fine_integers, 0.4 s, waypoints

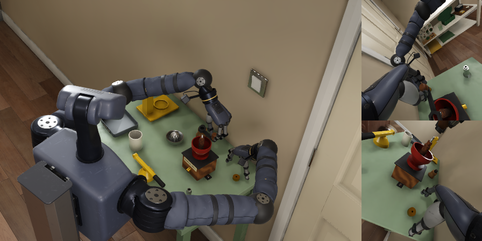R 612 -212 73, 0 0 -100, 28 96 0, 96, tips 15 -9 124, 24 102 126, 6 102 125, -10 40 66, -21 39 60. L 545 -122 249, 0 0 -100, 14 99 0, 13, tips 15 -32 124, 24 -60 125, 6 -59 125, -10 -42 56, -22 -41 51. Base. Camera -521 -722 1449, 59 42 -68, 62 -78 5
61166,-21172,7253,4509,31078,-9,9600,1503,-907,12396,2418,10220,12552,627,10249,12526,-1000,4042,6619,-2117,3873,5971,54498,-12167,24896,2180,31333,12,1264,1514,-3190,12387,2414,-5974,12549,596,-5932,12518,-1016,-4208,5624,-2180,-4134,5104,0,0,0

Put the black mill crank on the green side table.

60552,-19406,10340,6666,30692,-2,9536,1506,-926,12424,2405,10134,12602,621,10294,12564,-1003,4048,6617,-2089,3865,5976,52344,-5810,21816,2189,31343,20,0,1810,-5493,11496,2160,-4704,12064,552,-4813,12000,-1076,-4257,5565,-2107,-4038,5148,43,4,0
